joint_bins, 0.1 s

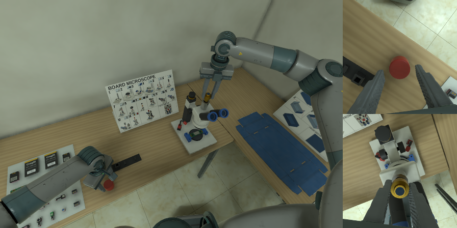R joints 108 11 -94 79 -73 93 -104, 638 10 361, 1 0 -100, -14 -99 0, 32. L joints 82 92 -106 129 75 -72 -75, 354 494 76, 0 0 -100, -91 41 0, 60. Torso joints 746. Base. Camera 80 277 909, 63 -11 -77, -9 -99 8

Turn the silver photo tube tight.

127 128 128 129 127 127 128 0 128 128 128 128 128 128 128 120 128 128 128 128
